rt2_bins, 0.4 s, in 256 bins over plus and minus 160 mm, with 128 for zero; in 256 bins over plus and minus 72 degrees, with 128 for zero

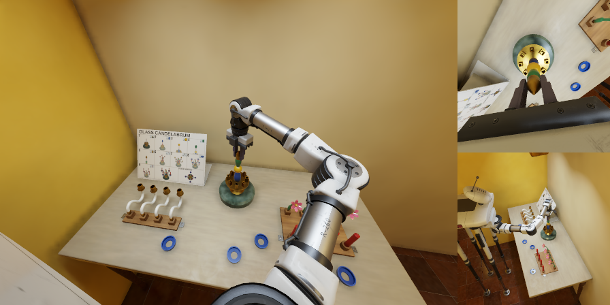R 762 189 1049, 0 -1 -100, -41 -91 1, 27. Base. Camera 250 32 1484, 73 29 -62, 37 -93 0

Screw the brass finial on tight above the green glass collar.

0 128 128 128 128 127 39 255 128 128 128
